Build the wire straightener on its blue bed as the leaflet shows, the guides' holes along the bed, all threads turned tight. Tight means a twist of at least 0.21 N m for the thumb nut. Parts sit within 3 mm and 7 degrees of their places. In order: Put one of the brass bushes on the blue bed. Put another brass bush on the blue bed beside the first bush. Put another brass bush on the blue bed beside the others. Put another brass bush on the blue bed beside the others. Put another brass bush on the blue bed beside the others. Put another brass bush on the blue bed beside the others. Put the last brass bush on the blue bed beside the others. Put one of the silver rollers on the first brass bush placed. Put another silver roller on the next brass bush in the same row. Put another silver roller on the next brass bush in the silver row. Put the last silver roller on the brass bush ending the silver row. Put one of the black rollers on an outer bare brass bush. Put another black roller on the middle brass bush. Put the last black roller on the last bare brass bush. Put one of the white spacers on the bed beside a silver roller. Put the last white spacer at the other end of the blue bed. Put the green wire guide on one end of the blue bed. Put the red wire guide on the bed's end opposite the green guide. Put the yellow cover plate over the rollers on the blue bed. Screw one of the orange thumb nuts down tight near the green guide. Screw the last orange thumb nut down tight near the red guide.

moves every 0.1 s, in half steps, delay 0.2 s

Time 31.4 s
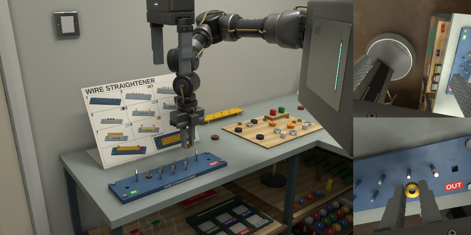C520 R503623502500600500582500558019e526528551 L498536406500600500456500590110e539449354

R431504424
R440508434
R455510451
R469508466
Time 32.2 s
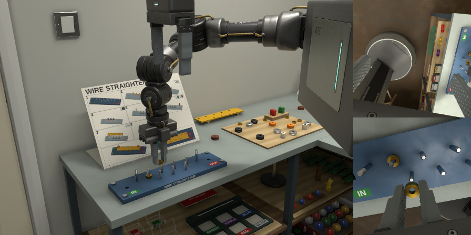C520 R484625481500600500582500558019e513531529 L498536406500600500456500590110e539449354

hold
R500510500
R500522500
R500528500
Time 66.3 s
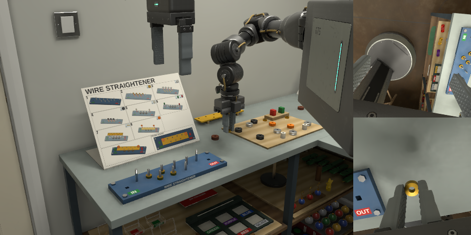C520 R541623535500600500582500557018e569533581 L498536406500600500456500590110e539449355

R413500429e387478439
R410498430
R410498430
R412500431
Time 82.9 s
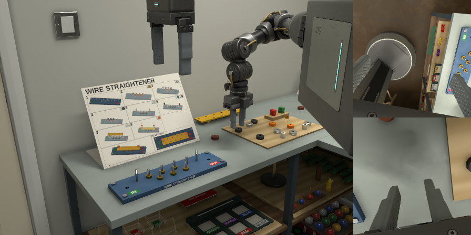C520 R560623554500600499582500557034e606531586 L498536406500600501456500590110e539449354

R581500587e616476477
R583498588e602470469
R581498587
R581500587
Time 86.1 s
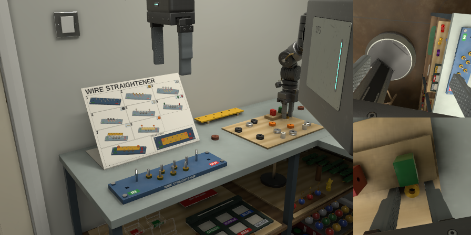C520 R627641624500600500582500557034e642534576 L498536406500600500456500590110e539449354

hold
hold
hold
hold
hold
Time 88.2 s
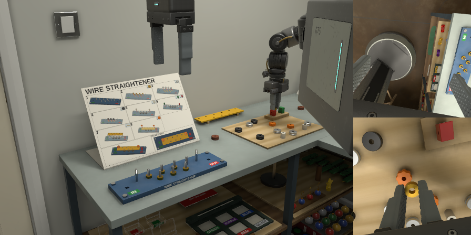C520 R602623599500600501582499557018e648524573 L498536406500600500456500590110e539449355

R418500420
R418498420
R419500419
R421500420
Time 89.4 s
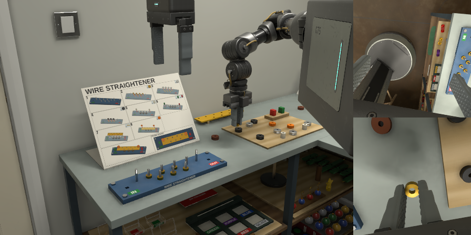C520 R552623550500600500582500557018e591532586 L498536406500600500456500590110e539449355

R418500420
R419500419e370498453
R418498420e375480447
R420498422e381478436
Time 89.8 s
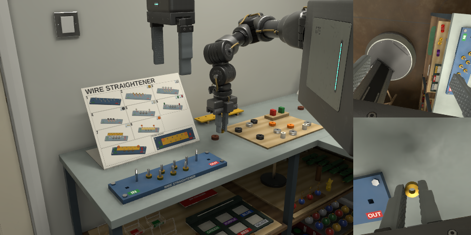C520 R535623534500600500582499557018e563532579 L498536406500600500456500590110e539449355

R418498420e391486431
R420500422e402494430
R429504429
R439508438
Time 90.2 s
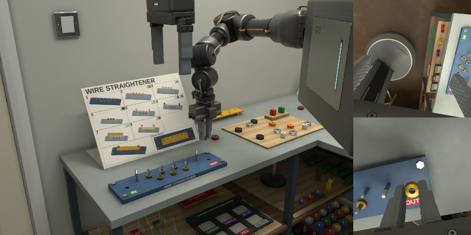C520 R518623518500600500582499557018e540529565 L498536406500600500456500590110e539449355

R455510454
R469510469
R483506483499500502500
hold
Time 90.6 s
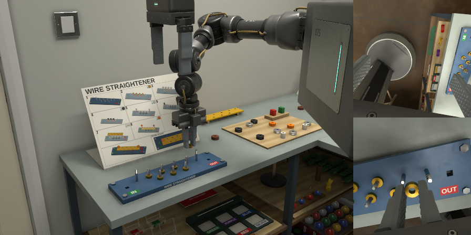C520 R507624507500600500582499557018e530531555 L498536406500600500456500590110e540450355

hold
hold
hold
R500510500
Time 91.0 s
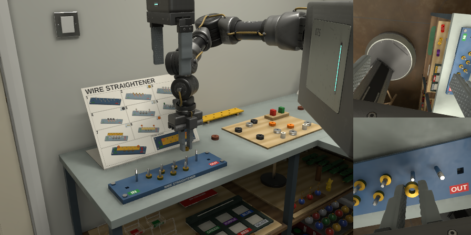C520 R505625505500600500582500557018e530531555 L498536406500600500456500590110e540450355

R502522501
R502528501
R499526502
R500524500
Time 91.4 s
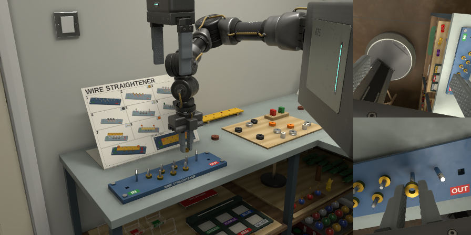C520 R505628506500600500582500557018e529533555 L498536406500600501456500590110e540450355

R500526500
R500530500
R500536500
R500530500
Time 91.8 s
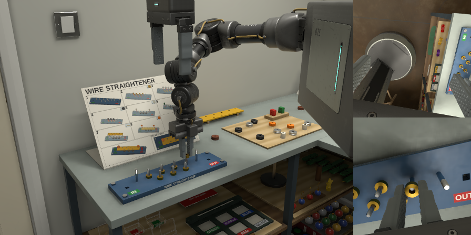C520 R505633506500600500582500557018e529537554 L498536406500600500456500590110e540450355

R500520500
R500510500
hold
hold
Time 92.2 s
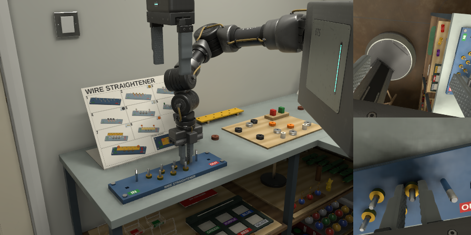C520 R505639506500600500582500557018e529540553 L498536406500600500456500590110e540450355

hold
R501498498500500500510
R501498498500500500508
hold
R500500500
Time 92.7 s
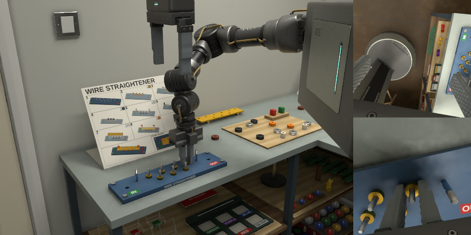C520 R505639506500600500582500557027e529540553 L498536406500600500456500590110e540450355

R500492500
R500476500e499476502
R500454500
R500434500
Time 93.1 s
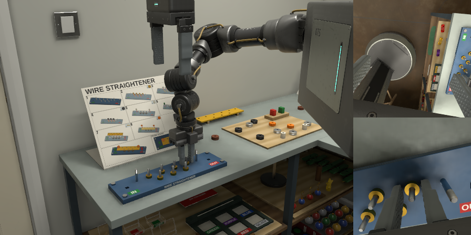C520 R505637506500600500582500557026e529539553 L498536406500600500456500590110e539450355

R510432506
R527446520
R551468538501500498520
R574486558
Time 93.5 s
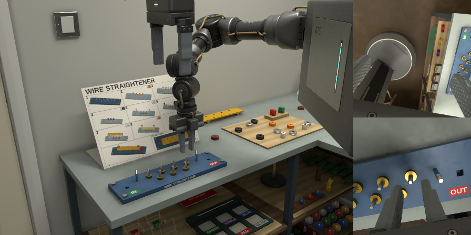C520 R507624507500600500582500557026e532531557 L498536405500600501456500590110e539449354

R588496566
R594500569
R592500567
R594500569
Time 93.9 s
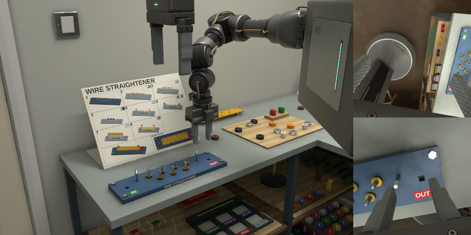C520 R524622519500600500582500557046e547530570 L498536406500600500456500590110e539449354

R592500567
R592500567
R591500569
R591500569
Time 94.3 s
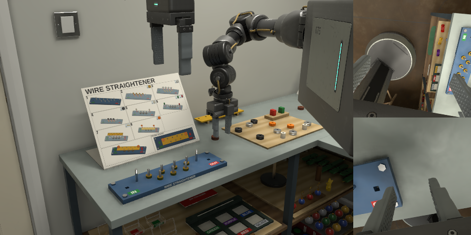C520 R543623533500600500582500557046e571531581 L498536406500600501456500590110e539449354

R592500567
R591500566
R592500567500500500500
R592500567
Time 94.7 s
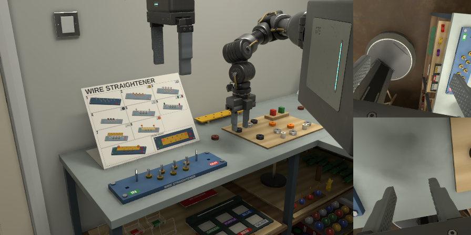C520 R562623547500600500582500557046e602531586 L498536406500600501456500590110e539449354

R592500567e643480474
R591500569
R591500569
R589500568
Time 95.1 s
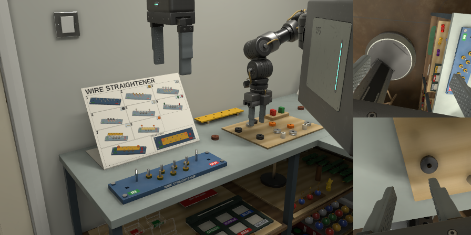C520 R581623561500600500582500557046e632528581 L498536406500600501456500590110e539449354

R585508564e595492452
R573518553
R555526541
R538526529
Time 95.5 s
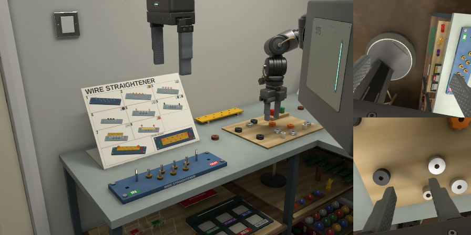C520 R598624574500600500582500557046e651526571 L498536406500600501456500590110e539449354

R521518518
R509508508
hold
hold
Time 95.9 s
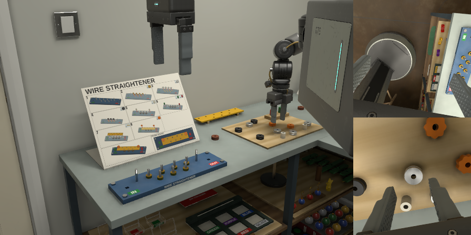C520 R603628578500600500582500557046e654526569 L498536406500600500456500590110e539449354

R501510498
R500522500
R502538501e493524505 Le498500499
R500548503e492526506
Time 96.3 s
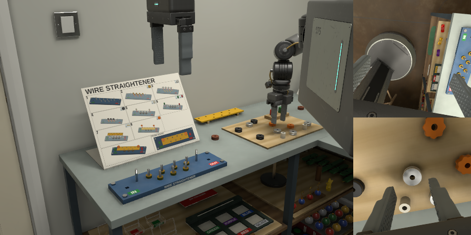C520 R604630578500600500582500557046e654527570 L498536406500600500456500590110e539449355

R500544500e489524507
R500532500e490518505
R501520498
R500512500
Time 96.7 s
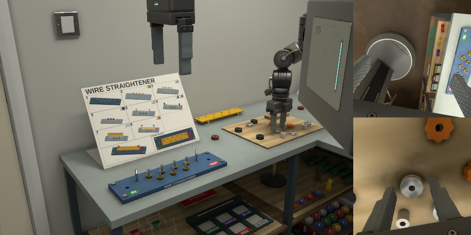C520 R604639578500600500582500557046e652532571 L498536406500600500456500590110e539450354

hold
hold
hold
R501500498500500500475
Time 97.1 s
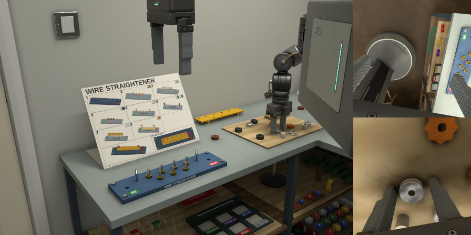C520 R604641578500600500582500557046e651533571 L498536406500600500456500590110e539450354

hold
hold
hold
hold
hold
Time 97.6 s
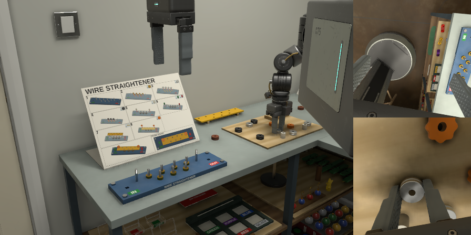C520 R604641578500600500582500557030e651533571 L498536406500600500456500590110e539450354

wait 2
R500482500
R500464500
R498438499
R495424496e513466490
R476428482
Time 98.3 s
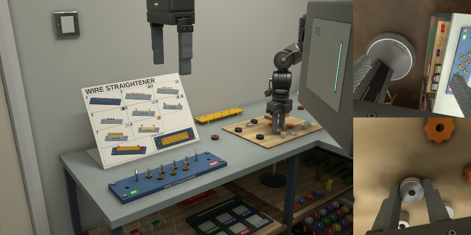C520 R604636578500600500582500557030e653529570 L498536406500600500456500590110e539450354

R454448464
R430472449
R414488438
R408498433e396518551
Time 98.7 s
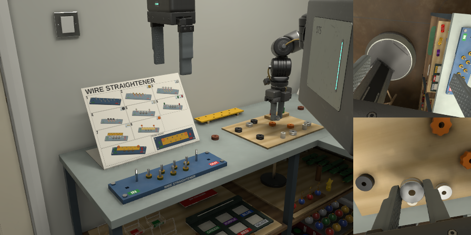C520 R597623573500600500582500557030e649525573 L498536405500600500456500590110e539449354

R406498431e385522549
R406498431
R409500431
R409500431
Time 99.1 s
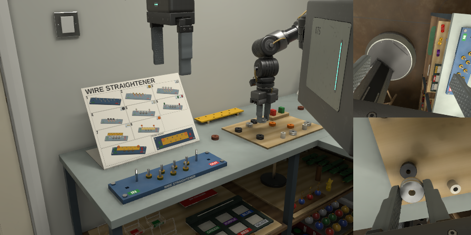C520 R579622560500600500582500557030e626528583 L498536406500600500456500590110e539449354

R407500430
R406498431
R411500432
R408498433
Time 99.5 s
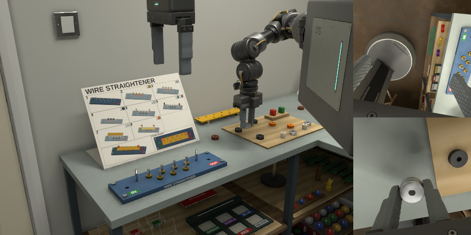C520 R560623546500600500582500557030e595532586 L498536406500600500456500590110e539449354

R409498431e360502468
R407498430e363490458
R407500430e368480449
R409500431e379476442
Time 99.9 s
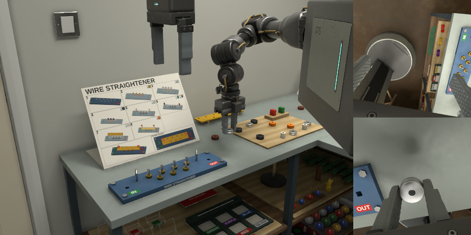C520 R541623533500600500582500557030e566532580 L498536406500600500456500590110e539449354

R409498434e394482439
R409498434e404490434
R409498431
R409500431
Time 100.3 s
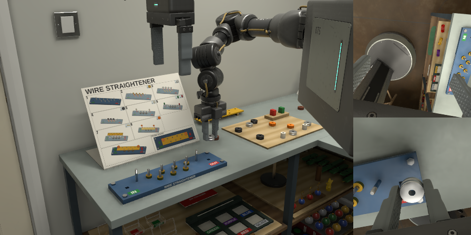C520 R522623519500600500582500557030e543529567 L498536406500600500456500590110e539449354

R408498433
R408498433
R409498431
R411500432
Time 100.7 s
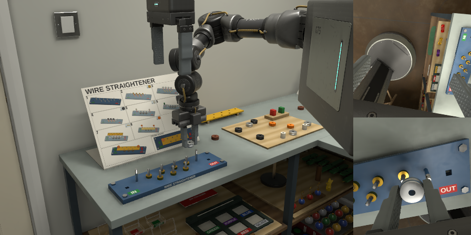C520 R503623505500600500582500557030e527529552 L498536406500600500456500590110e539449354

R409500434
R418504439e450498416
R430508446
R449508462
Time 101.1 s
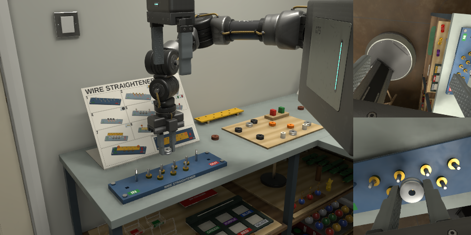C520 R485623492501600500582500557030e516530535 L498536406500600500456500590110e539449354

R462506473
R482504487
hold
hold
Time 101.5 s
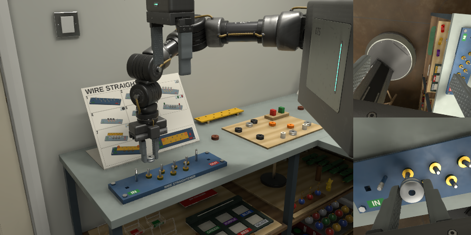C520 R475624484500600500582500557030e511531525 L498536405500600500456500590110e539450354

hold
R500500500
R500502500
R500514500
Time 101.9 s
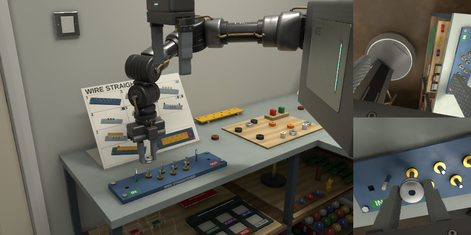C520 R475625484500600500582500557030e511531525 L498536406500600500456500590110e539450354

R499526502
R499530502
R500528500
R503530500
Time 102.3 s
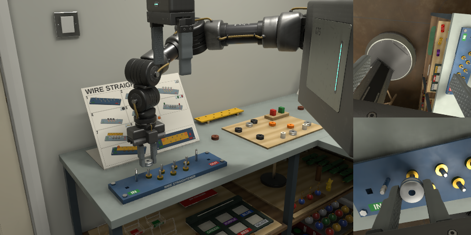C520 R474629484500600500582500557030e511534525 L498536406500600500456500590110e539450354

R501532498
R500528500
R500522500
hold
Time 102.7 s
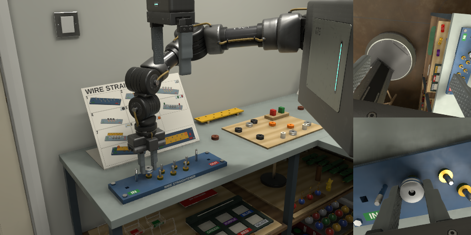C520 R474635484500600500582500557030e511538523 L498536406500600500456500590110e539450354

R500502500
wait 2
R500500500500500500510
R500500500500500500507
hold
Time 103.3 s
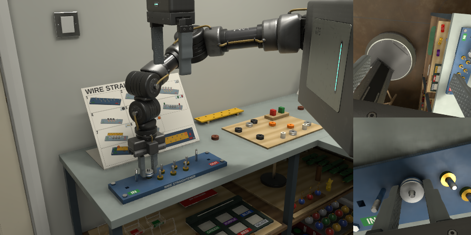C520 R474637484500600500582500557030e511539523 L498536406500600500456500590110e539450354

hold
R500490500
R500474500
R502454501
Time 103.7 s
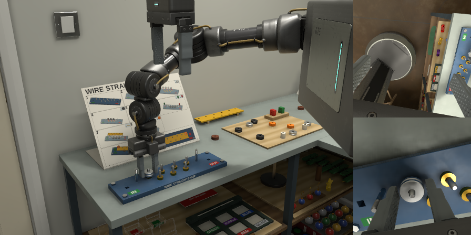C520 R474636484500600500582500557037e511539523 L498536406500600500456500590110e539450354

R503438503
R516442516500502500508
R537458539500506500500
R558478565500508500500e535480579
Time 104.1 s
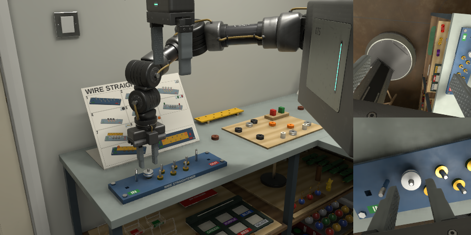C520 R475625485500600500582500557037e512532527 L498536405500600501456500590110e539450354

R571490583500510500500e549486594
R579498590500510497500e556492595
R580500588500510497500
R578500587500510500500
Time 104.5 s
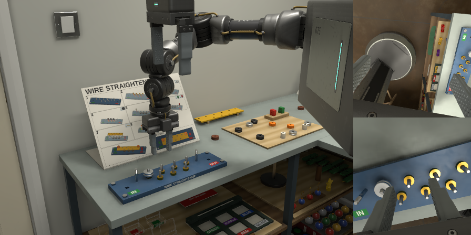C520 R489623500500600500586500551045e522529545 L498536406500600500456500590110e539449354

R580500588500510500500
R580500588500510500500
R580500591501510498500
R579500590501510498500
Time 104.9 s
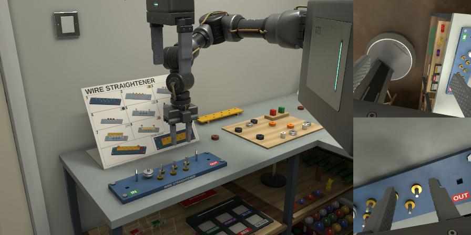C520 R505622518499600500589501545045e538529563 L498536406500600501456500590110e539449354

R580500588498510499500
R578500587498510499500
R578500587500510500500e608494552
R578500587501510498500
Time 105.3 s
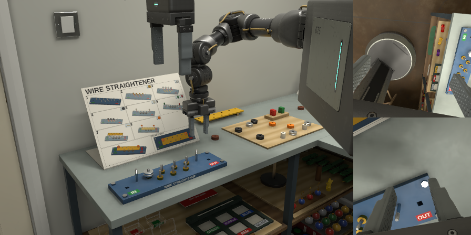C520 R521623536500600500592500539045e559530577 L498536406500600501456500590110e539449354

R580500588500510500500
R580500588500510500500
R580500588500510500500
R580500588501510498500
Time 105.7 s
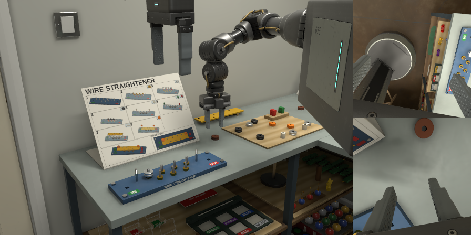C520 R538623554500600499595500532045e584530585 L498536406500600501456500590110e539449354

R580500588501510498500
R577500589501510498500
R577500589500510500500
R578500587500510500500
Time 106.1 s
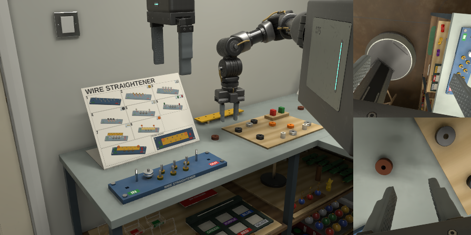C520 R554623572500600500597500525045e608531586 L498536406500600501456500590110e539449354

R578500587502510501500e578492488
R574508583503510500500e560482488
R563518571
R547524556500504500500
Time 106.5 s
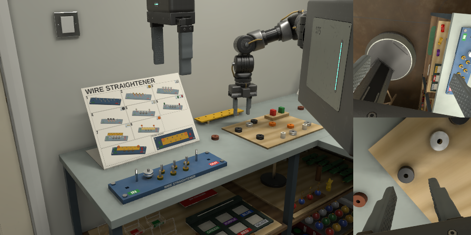C520 R570623590500600500598500518045e624529583 L498536406500600500456500590110e539449354

R533526538500502500500
R522520524
hold
hold
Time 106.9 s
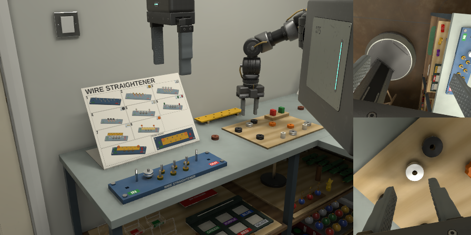C520 R577628599500600499599500517045e627528582 L498536406500600500456500590110e539449354

hold
R500500500
R500502500
R500510500
